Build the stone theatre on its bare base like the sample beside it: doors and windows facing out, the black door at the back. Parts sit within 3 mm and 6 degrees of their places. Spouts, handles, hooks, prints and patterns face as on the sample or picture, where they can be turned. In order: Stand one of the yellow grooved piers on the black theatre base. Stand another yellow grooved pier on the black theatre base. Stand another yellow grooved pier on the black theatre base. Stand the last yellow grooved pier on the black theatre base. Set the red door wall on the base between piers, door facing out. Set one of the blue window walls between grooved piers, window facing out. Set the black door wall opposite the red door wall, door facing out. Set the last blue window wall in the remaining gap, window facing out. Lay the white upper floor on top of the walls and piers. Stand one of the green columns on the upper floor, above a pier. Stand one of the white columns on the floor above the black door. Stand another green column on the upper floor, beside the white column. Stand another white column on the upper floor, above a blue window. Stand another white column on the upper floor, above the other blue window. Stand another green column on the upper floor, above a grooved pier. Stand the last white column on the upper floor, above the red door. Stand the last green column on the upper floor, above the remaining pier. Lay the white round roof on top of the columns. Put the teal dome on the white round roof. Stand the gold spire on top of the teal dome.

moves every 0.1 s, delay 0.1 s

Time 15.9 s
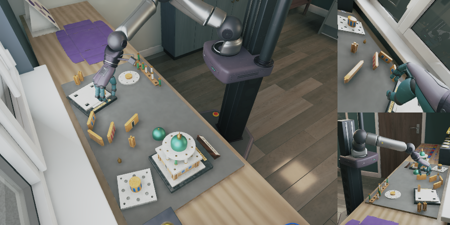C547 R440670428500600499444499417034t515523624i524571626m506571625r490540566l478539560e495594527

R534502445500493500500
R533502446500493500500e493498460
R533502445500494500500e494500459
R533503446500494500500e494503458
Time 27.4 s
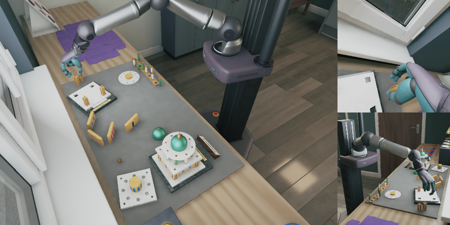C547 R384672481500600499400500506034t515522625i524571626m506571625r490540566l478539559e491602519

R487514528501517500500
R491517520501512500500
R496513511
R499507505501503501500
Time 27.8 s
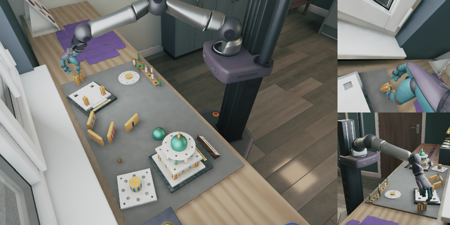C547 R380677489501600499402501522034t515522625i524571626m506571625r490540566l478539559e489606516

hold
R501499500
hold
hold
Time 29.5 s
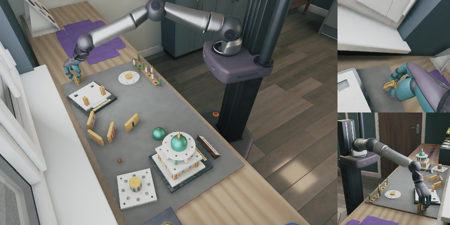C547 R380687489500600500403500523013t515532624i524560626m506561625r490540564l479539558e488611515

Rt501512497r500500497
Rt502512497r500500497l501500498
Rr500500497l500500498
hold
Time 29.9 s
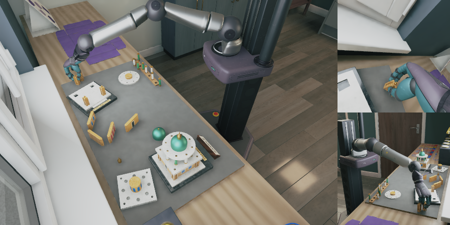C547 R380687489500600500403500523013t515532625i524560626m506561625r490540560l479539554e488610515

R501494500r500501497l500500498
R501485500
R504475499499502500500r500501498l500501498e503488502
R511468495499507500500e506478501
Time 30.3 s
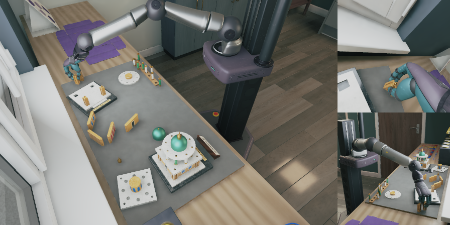C547 R380684489500600500403500524013t515532625i524560626m506561625r490541558l479540553e488608515

R520469491500512500500e508471497
R527476487500517500500r499501499l500501499e508469492
R531483485500520499500
R533488485500522499500
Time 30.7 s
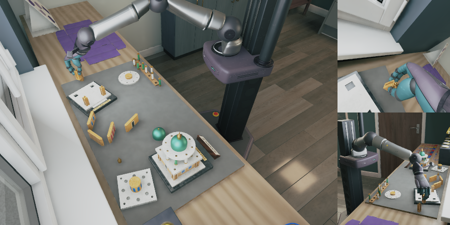C547 R387675485500600499408500540013t515532625i524560626m506561625r490542557l478541551e491598514

R533490485500522499500
R533492485501522500500
R530498486501520500500
R525508489501517500500
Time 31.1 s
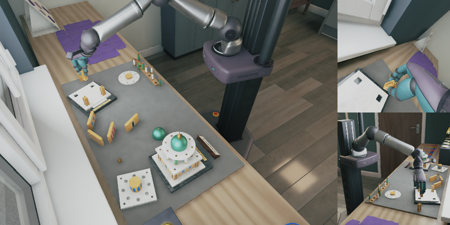C547 R398673480500600500421500562013t515532625i524560626m507561625r490542556l478541551e494590508

R517514493500512500500
R510515496
R505512499
hold
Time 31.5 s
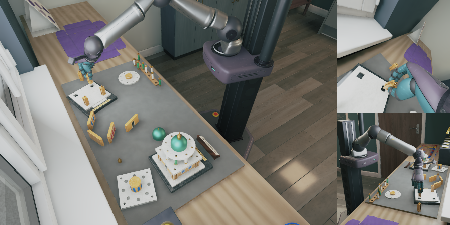C547 R402677478500600500428500569013t515532625i524560626m507561625r490542556l478541551e493591505

hold
hold
hold
Rt503513496r500501499l500501500
hold
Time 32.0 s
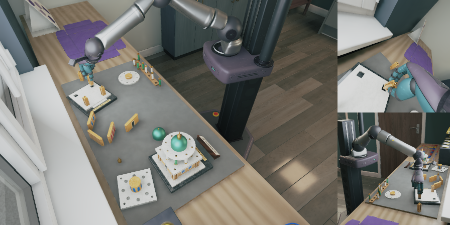C547 R402678478500600500428500569013t515532625i524560626m507561625r490542556l478542551e493591505

hold
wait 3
R500500500
R501503500500499499500
R501505500
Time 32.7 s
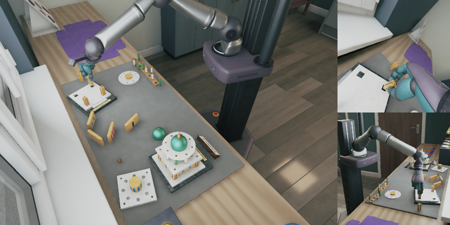C547 R402678478500600500428500569013t515533624i524560626m507561625r490543556l478542551e493591505

R501506500500498498500
R501506501
R501507501e497507502
R501507501e497507501
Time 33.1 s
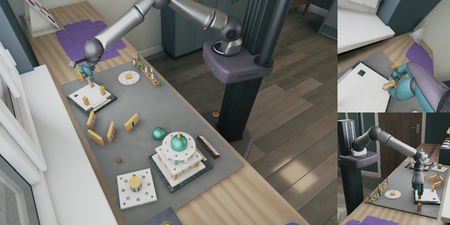C547 R402681478502600500427502568013t515533624i524560626m507561625r490543556l478542551e493593505

R501507501e497507500
R501505501e498505499
Re498503498
R501501500
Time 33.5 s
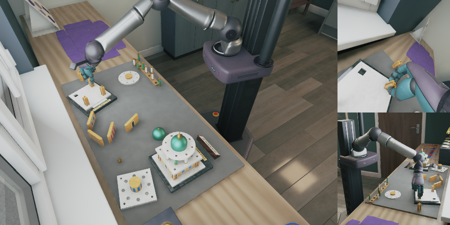C547 R402683478502600500427502568013t515533624i524560626m507561625r490543556l478542551e492594505

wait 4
Rt501507498i499496499m500497499
Rt500501500i500499500m500499500
R501500501500499500500t500498500i500502500m500502500
R501498501t500496500i500504500m500504500
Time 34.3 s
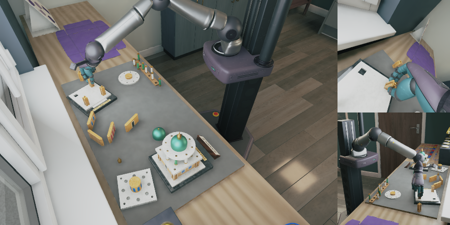C547 R402683478502600500427502568015t515531625i525561626m507562625r490543556l478542551e492594505

R501491501t500492500i500510500m500510500r500499502l500499501
R501482500500501501500t500491500i500510500r500498504l500499502
R501475500t500494500r500499503l501498505
R500473501500500500500t500498500i499502500r500499506l501499503e504491503
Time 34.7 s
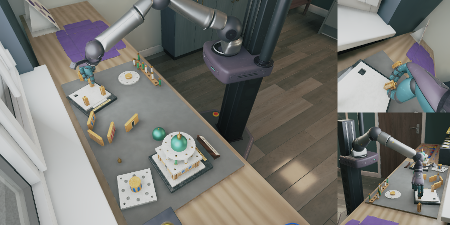C547 R402679478501600500427501568034t515522625i524572626m507571625r490541559l478541554e493592505

R497473505499495500500l501498504e505491511
R492474510497490500500r500499505l501499503
R489481514495485500500r500500502l501499503
R486489516494481500500r500500502
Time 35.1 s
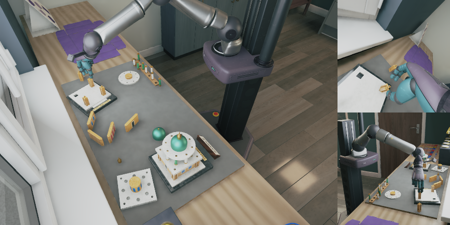C547 R400671480502600498421503561035t515522625i524572626m507571625r490540565l479539558e495589510

R485496518493479501500l500500501
R484500518493479502500l500500501
R485501519493479502500
R485502518493479502500
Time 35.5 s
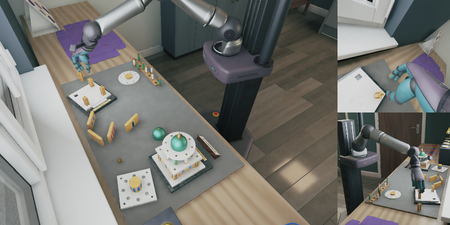C547 R395670485503600491410506542035t515522625i524572626m507572625r490540566l479539559e496590521

R485502518493479503500
R484502518493479503500
R484502518493479504500e498532531
R484503518493479504500e497539529
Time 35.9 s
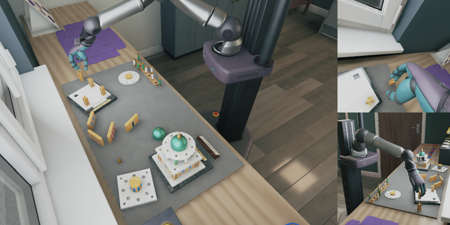C547 R389671491503599483401506515035t515522625i524572626m507572625r490540566l479539559e495598532

R485505518494480504500
R486508518494481504500
R489514514495485504500
R493518511496489503500
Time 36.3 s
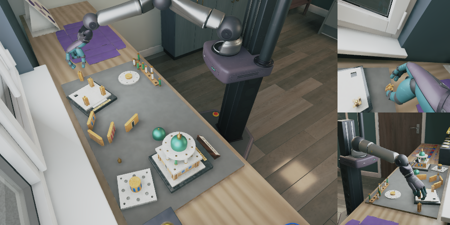C547 R384674497503597477400502493035t515522625i524572626m507572625r490540566l479539559e494611538

R497514505498494502500
hold
hold
R501500500
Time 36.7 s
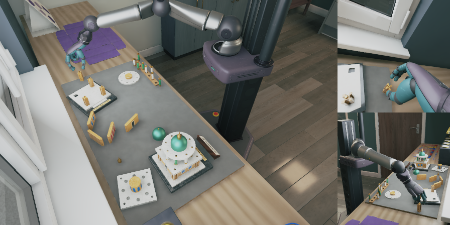C547 R383677498503597476401500488035t515522625i524572626m507572625r490540566l479539559e494616539

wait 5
R501499499
hold
hold
R501510499t500506500i500493500m500495500
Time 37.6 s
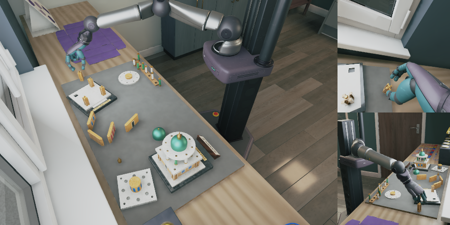C547 R383678498503597476401500488034t515522625i524571626m507571625r490540566l479539559e494616539

R502520498
R502526498t500506500i500493500m500495500
R501522499t500506500i500493500m500495500
R501514500i500493500m500495500
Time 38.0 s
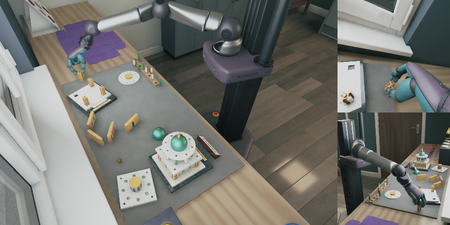C547 R383685498503597476401500488020t515529625i524563626m507565625r490540566l479539559e493620539

Rt500505500i500492499m500495500
Rt500501500i500498499m500495500
Rm500494500
Rt501507498i499495499m500499499
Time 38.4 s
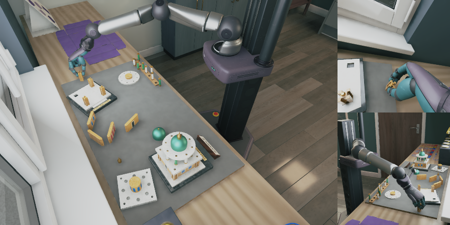C547 R383686498503597476401500488015t515530625i524560626m507560626r490540566l479539559e493620539

Rt501512496i499493498m499498498r500500498l500501498
Rt501516495i499491497m499497497r500500497l501500497
Rt501514496m499495498r500500497l501501497
Rr500500497l501501497
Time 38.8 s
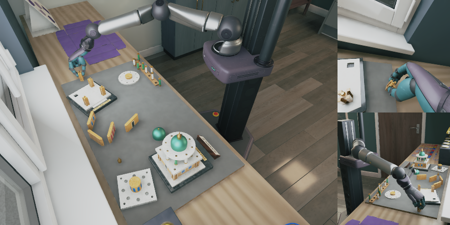C547 R383687498503597476401500488013t514532624i525559626m506561625r490540563l479539557e493621539

Rr500500497
hold
Ri498492498r500501497l500500498
R501494500
R501485500
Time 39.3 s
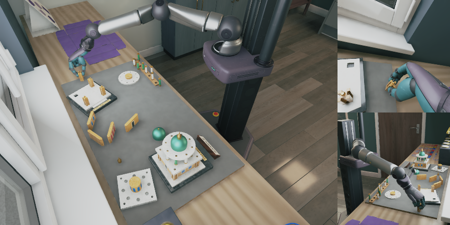C547 R383686498503597476401500488013t514532624i525559626m506561625r490541559l479540554e493620539

R502475496500502500500t502513496r500501497l500501498e502487500
R503469489501507500500e502476496
R504471480501513500500e500468489
R504478474502518500500e499463480
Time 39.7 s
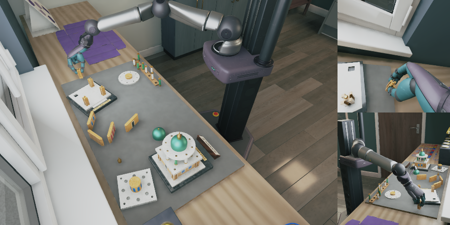C547 R383678495502597476400500495013t514532624i525559626m506561625r490542556l478541551e494613538

R504486471502521500500i498491497r500501499l500501499e498464472
R504490470502522500500e497468466
R504492469501523500500
R505493470501523500500
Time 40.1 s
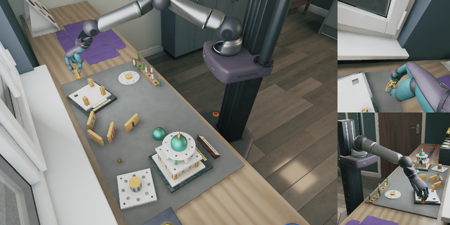C547 R384674486497598478401501516013t514532624i525558626m506561625r490543556l478542551e493602528

R505494470500523501500
R504494470500522501500
R504494470500522501500
R504494469500523501500
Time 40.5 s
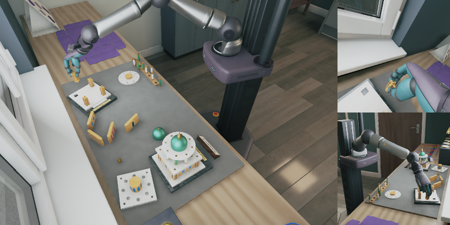C547 R385673476491598480409500541013t514532624i525558626m506561625r490543556l478542550e492596514

R505494469499523501500
R505496469499523501500
R505503473499520501500t503513497e494514465
R504511477499517501500
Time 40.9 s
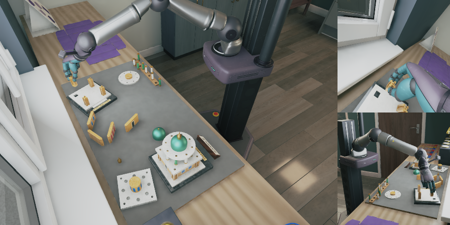C547 R386671466485597482423500564013t514532624i525558626m506561625r490543556l478542550e491597500

R503516485499512500500
R502516492
R501511497
R501506500
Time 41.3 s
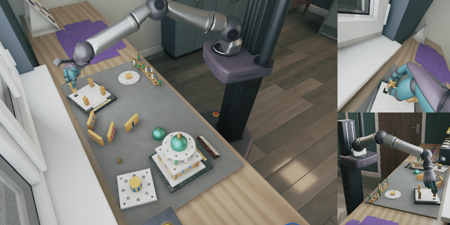C547 R387677461483597483432500573013t515532625i525558626m506561625r490543556l478542550e490602495

hold
hold
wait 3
R501499501
R501499502i497490496
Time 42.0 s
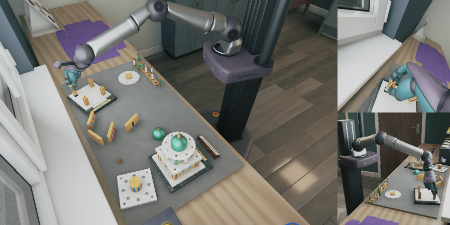C547 R387677461483597483432500573013t515532625i525558626m506561625r490543556l478542550e490602495

hold
R500499502
hold
hold
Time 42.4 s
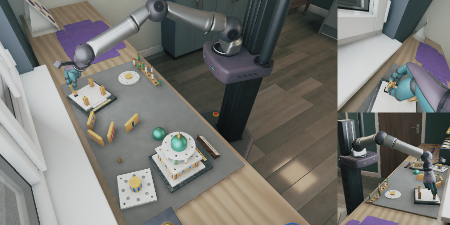C547 R386677461483597483432500573013t515531625i523558626m506560625r490543556l478542550e489602495

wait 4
R501501501
R502503501499499500500
R502505500498498500500
R502506500498497500500t502514496i499491497
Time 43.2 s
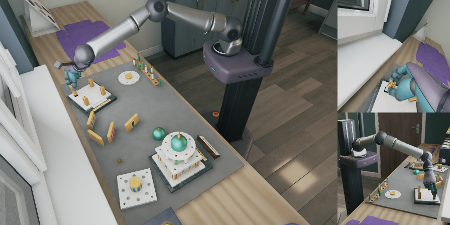C547 R387679461483597482431501572013t515531625i523558626m506560625r490543556l478542550e489602495

R501506501
R501506501
R501506501
R501507501
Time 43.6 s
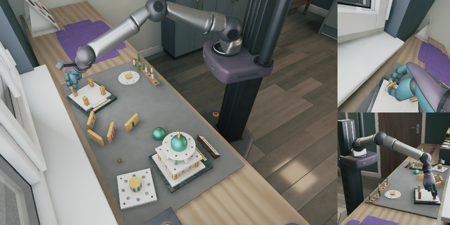C547 R387681461483597481430502571013t514531625i524558626m506560625r490543556l478542550e489603496

R501506501
hold
hold
hold
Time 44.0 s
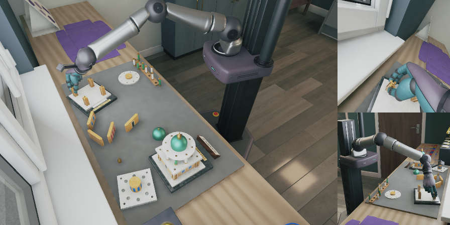C547 R387682461483597481430502571013t515531625i524558626m506560625r490543556l478542550e489603496

R501500500t501508498i499495498m500498499
Rt500501500i500499500m500499500
R501500500500499500500t500498500i500502500m500502500
R501498501t500496500i500504500m500504500
R501491501t500492499i500511499m500509499r500499502l500499501
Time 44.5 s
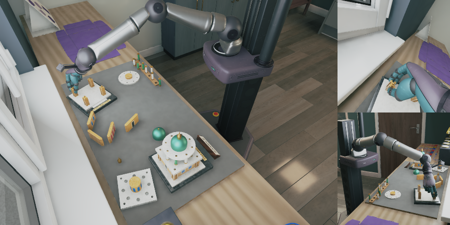C547 R387683461484597481429502571016t514529625i524560626m506562625r490543556l478542550e489604496

R501482501499501500500t501494499i499509499m500507500r500499504l500499503
R501476500t501498499m500503500r500498507l501498506
R503474499500500500500i500501500l501499504
R510473490502496500500r500500504
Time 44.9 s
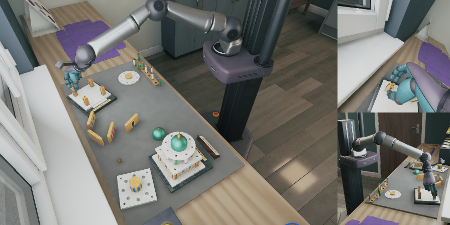C547 R387677461484597480430502571030t515524624i524569625m506569625r490541561l478540555e490600496

R520473479503493500500t500501500i500499500r500500502l500500502
R530479467505489500500r500500502e511475496
R537487460506486499500r500500502e511477494
R541494455506484499500l500500502e510480491
